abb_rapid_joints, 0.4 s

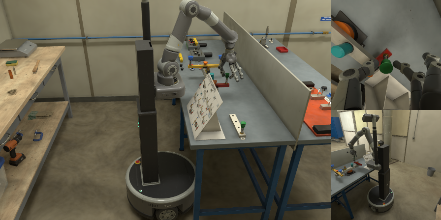R joints -16 16 -2 115 -16 57 51, 516 110 200, 1 -2 -100, 63 -78 2, 37, tips 0 -31 176, 30 103 172, 0 30 178, -30 104 172. Torso joints 807. Base. Camera -217 -1758 1078, 12 85 -51, 99 -15 -1
MoveAbsJ [-15.7,16.0,-1.6,114.7,-16.3,57.4,50.6], vmax, fine, tool0;
g_MoveTo 37.5;
Set_thumb [0.0,-31.1,175.6];
Set_index [30.3,103.3,171.7];
Set_middle [0.0,29.7,178.1];
Set_ring [-30.3,104.5,172.5];
Set_torso [806.8];
Set_base [0.0,0.0,0.0];

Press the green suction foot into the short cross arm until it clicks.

MoveAbsJ [-15.0,13.3,-1.6,112.9,-16.9,62.6,47.6], vmax, fine, tool0;
g_MoveTo 32.6;
Set_thumb [0.0,-29.0,175.6];
Set_index [30.3,124.4,157.2];
Set_middle [0.0,26.5,178.1];
Set_ring [-30.3,124.8,156.6];
Set_base [0.1,0.0,0.0];
